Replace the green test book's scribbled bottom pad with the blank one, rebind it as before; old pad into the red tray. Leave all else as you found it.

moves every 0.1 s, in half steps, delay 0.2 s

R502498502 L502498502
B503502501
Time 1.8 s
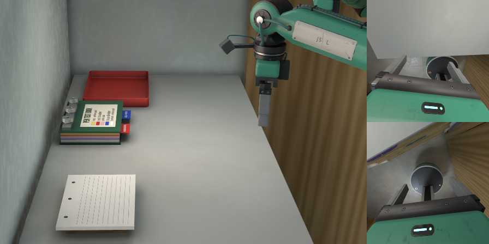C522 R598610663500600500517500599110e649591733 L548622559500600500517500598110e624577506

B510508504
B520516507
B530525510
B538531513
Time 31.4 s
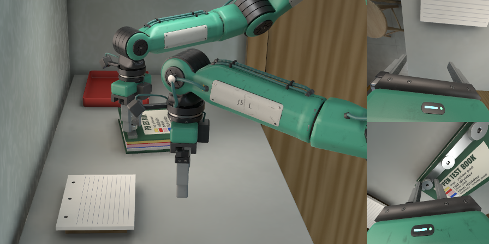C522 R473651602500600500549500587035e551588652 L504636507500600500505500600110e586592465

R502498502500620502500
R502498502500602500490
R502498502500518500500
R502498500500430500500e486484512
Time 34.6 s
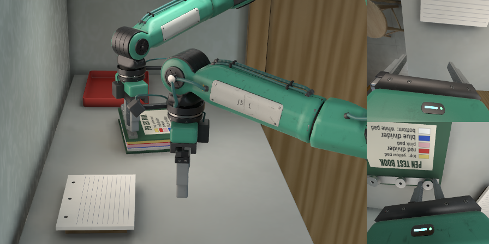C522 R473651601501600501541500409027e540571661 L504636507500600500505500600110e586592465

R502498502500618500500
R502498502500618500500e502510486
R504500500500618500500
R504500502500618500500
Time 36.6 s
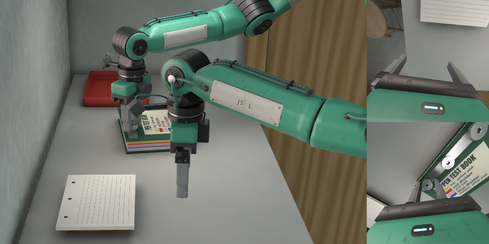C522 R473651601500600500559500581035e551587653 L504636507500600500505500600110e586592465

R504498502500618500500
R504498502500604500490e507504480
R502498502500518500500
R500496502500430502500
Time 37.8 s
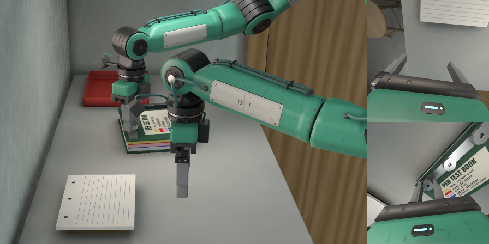C522 R473651601500600500544500590027e550586654 L504636507500600500505500600110e586592465

R504496504500382500500
R502496504500382500500
R502496504500380500500
R502496504500382500500
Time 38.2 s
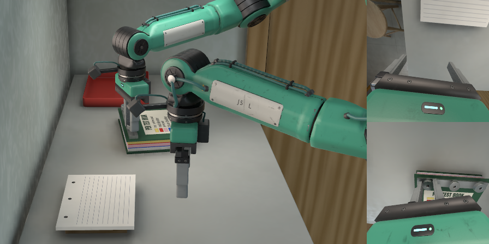C522 R473651601500600500447500585027e547582657 L504636507500600500505500600110e586592465

R502496504500382500500
R502496504500382500500e486478504
R500496506500382502500
R500496506500382502500
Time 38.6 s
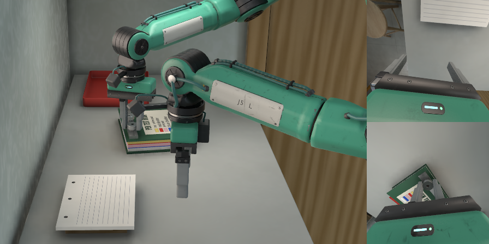C522 R473651601500600500401500511027e545579659 L504636507500600500505500600110e586592465

R500496504500380500500
R502496502500380500500
R500496502500380502500
R500494502500382502500e490480500
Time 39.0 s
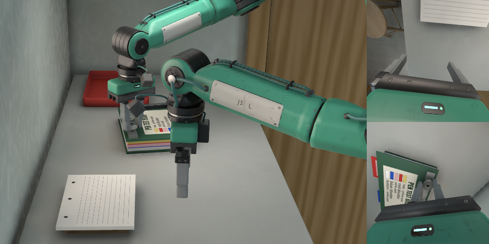C522 R473651601501600500429500430027e543575661 L504636507500600500505500600110e586592465

R500492502500382502500
R500492502500390500500
R500494502498432500500
hold
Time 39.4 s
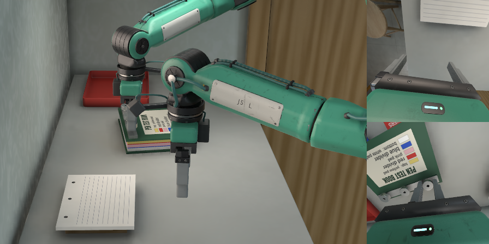C522 R473651602500600501511500401027e541572662 L504636507500600500505500600110e586592465

R502496502500496502500
R502496500
R502494500500502500492
R504478500500514500500
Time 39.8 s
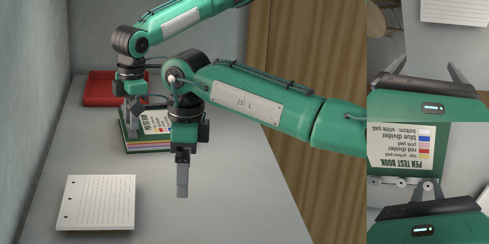C522 R473650602501600500541500409027e540571662 L504636507500600500505500600110e586592465

R510462502500530502504
R542472505500560500500
R574488506498588500500e522522557
R594500507498604500500
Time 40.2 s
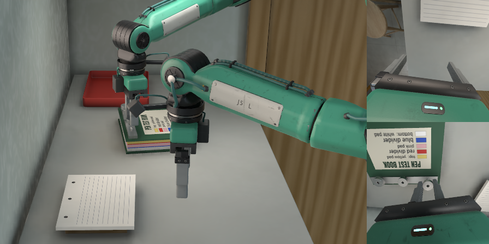C522 R474646601500600501531501405026e540570664 L504636507500600500505500600110e586592465

R598502509500608498500
R600506507500608498500
R598504507500608500500
R598504507500608500500
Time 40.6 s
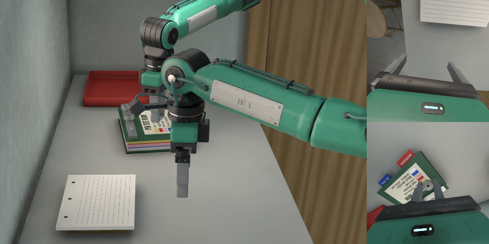C522 R492645603500600500459500409026e547577678 L504636507500600500505500600110e586592465

R598506507500608498500
R594510507500608498500
R584514507500606500500
R558528504500594500500
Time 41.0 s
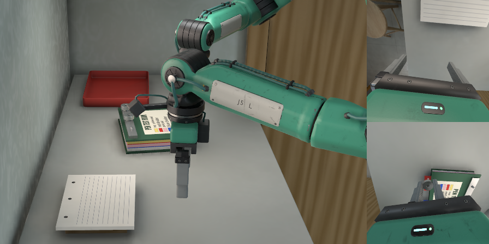C522 R510646604499600500409499458026e559590685 L504636507500600500505500600110e586592465

R528544503500574500500
R510554502500552500500
R504556502500534500500
R500548502500516500500
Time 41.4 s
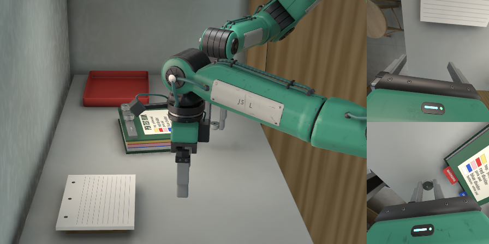C522 R526653605500600500407500535026e572601686 L504636507500600500505500600110e586592465

R500534502
R502516502
hold
hold
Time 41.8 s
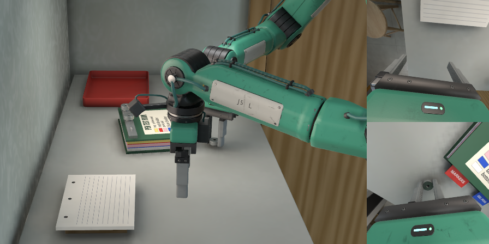C522 R526663605500600500413500550026e576604683 L504636507500600500505500600110e586592465

R502500500500500500516
hold
hold
hold
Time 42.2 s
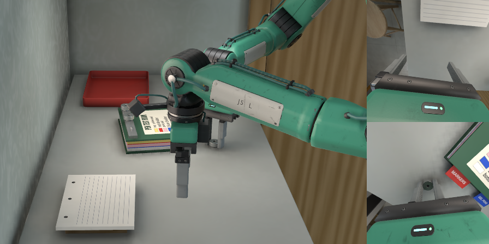C522 R526664605500600500413500549035e576605683 L504636507500600500505500600110e586592465

R502484502498502500500
R502462502498506500500
R502444502500526500500
R502434502500560500500
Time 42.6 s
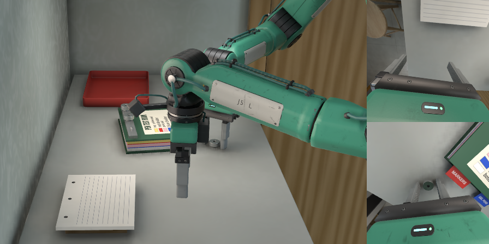C522 R526664605500600500413500550042e576605683 L504636507500600500505500600110e586592465

R496436502500586500500
R486446506500596500500
R468462511500602500500
R445480516500604500500
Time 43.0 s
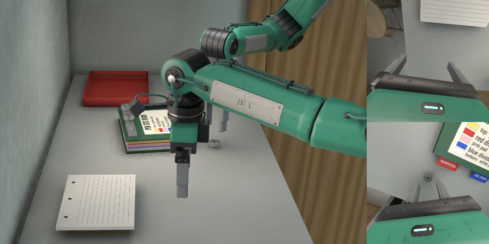C522 R525650605500600499440500580042e578606681 L504636507500600500505500600110e586592465

R433494520502604500500e491506452
R429498522502604500500
R427498522500602502500
R429500520500602502500
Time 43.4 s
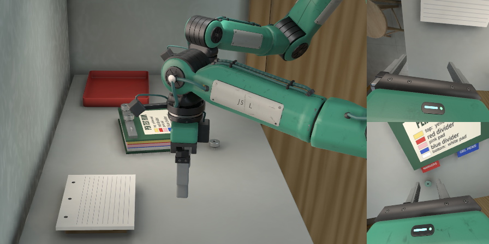C522 R514645608500600500514500599042e579610671 L504636507500600500505500600110e586592465

R429500520500602502500
R427498520500604502500
R427498522502604502500e464478447
R427498520502602502500e457470451
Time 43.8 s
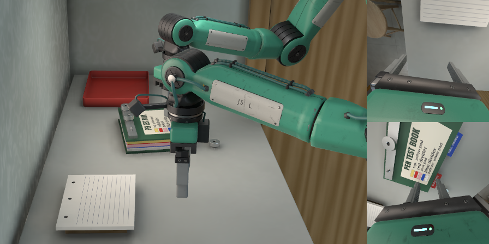C522 R500645611501600500573500568042e576609659 L504636507500600500505500600110e586592465

R427498520500602502500e455466451
R429496520500602502500e451458453
R435496518502592502500e453456463
R450496514502572502500
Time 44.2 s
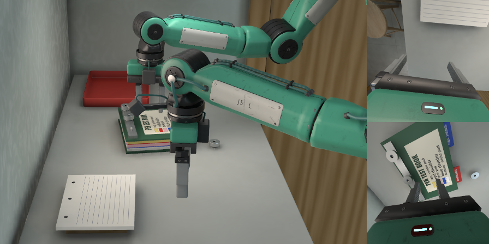C522 R482645616501600500599499487042e568604647 L504636507500600500505500600110e586592465

R468496509500546502500
R486496506500520502500
hold
hold
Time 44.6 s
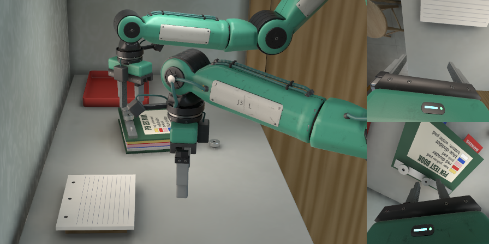C522 R470645618501600500578499437042e560596641 L504636507500600500505500600110e586592465

hold
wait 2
R502496502
hold
hold
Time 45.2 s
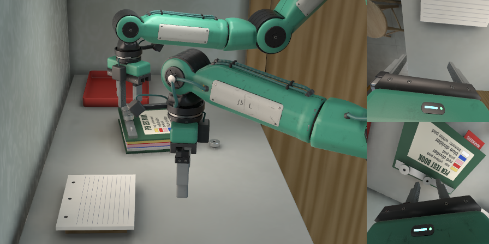C522 R470645619501600500576500435042e560596641 L504636507500600500505500600110e586592465

hold
R500512502500500502500
R500526502
R502532502
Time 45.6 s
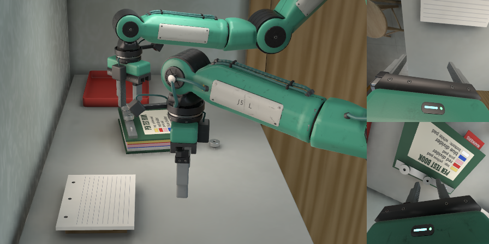C522 R470645619501600500576500435042e560596641 L504636507500600500505500600110e586592465

R502528502
R502514502
R502502500
hold
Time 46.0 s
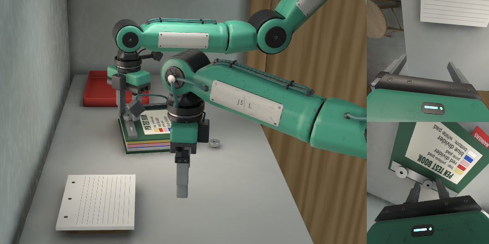C522 R469651619500600500576500435042e560596641 L504636507500600500505500600110e586592465

R504498502500500502479
hold
R502498502
hold
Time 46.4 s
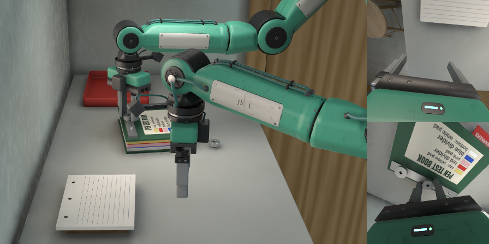C522 R469652619499600500576501435027e560596641 L504636507500600500505500600110e586592465

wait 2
R502498502500452500490
R502498502500404500500
R502498502500388500500
R502498502500386500500
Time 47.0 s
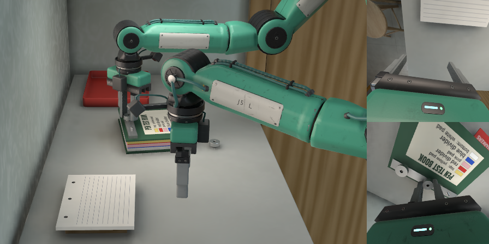C522 R469652619499600500585501447027e560596642 L504636507500600500505500600110e586592465

R502498502500386500500e483486535
R502496502500386500500
R502496502500386500500
R502496502500386500500
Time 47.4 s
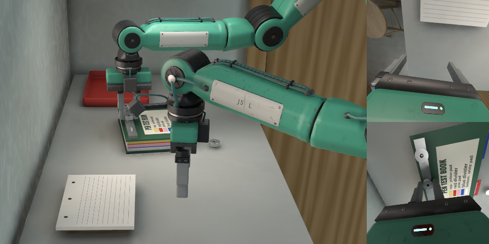C522 R469652619499600500598501519026e558595649 L504636507500600500505500600110e586592465

R502496502500386500500
R502496502500388500500
R502496502500386500500
R502496502500386500500
